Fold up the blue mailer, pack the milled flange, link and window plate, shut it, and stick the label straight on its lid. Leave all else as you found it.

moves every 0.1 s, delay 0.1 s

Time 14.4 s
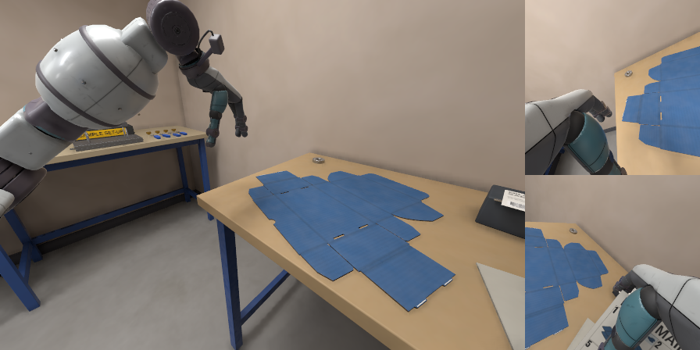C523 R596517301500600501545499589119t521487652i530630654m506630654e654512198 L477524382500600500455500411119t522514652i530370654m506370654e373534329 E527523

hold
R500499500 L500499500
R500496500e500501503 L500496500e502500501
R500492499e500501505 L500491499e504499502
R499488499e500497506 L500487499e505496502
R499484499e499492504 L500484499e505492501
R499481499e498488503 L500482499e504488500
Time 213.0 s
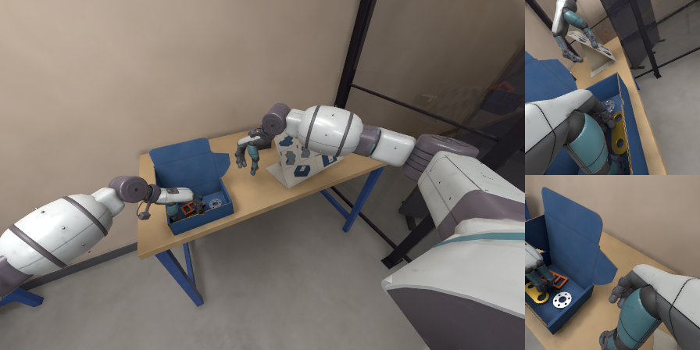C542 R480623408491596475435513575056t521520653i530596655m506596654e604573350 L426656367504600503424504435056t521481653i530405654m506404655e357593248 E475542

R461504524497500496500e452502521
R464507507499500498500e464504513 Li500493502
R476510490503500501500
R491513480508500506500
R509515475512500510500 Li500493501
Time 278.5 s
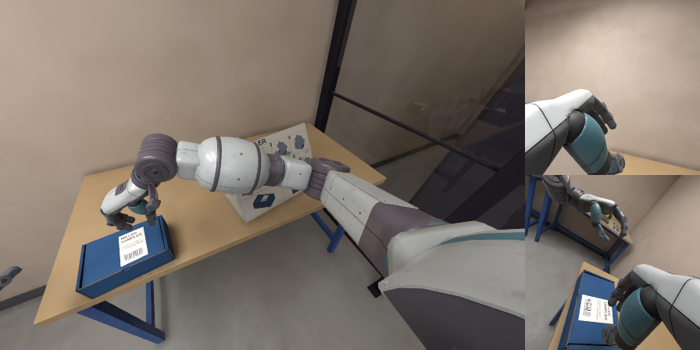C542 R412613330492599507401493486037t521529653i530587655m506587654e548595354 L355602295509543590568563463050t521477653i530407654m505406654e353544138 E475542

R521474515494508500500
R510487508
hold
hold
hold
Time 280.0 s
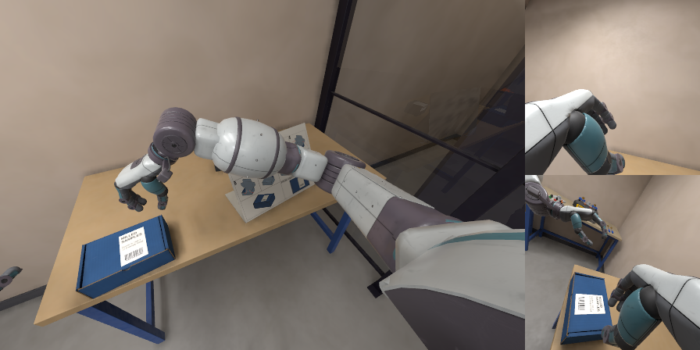C542 R421602336492600500400492497037t521529653i530587655m506587654e556591356 L355602295509543590568563463050t521477653i530407654m505406654e353544138 E475542

hold
hold
hold
hold
hold
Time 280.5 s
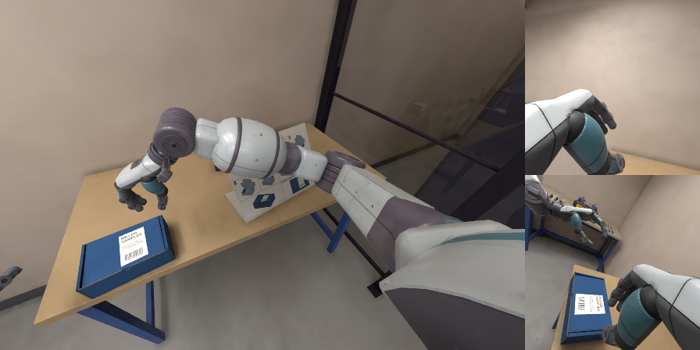C542 R421602336492600500400492497037t521529653i530587655m506587654e556591356 L355603295509543590568563463050t521477653i530407654m505406654e353544138 E475542

done
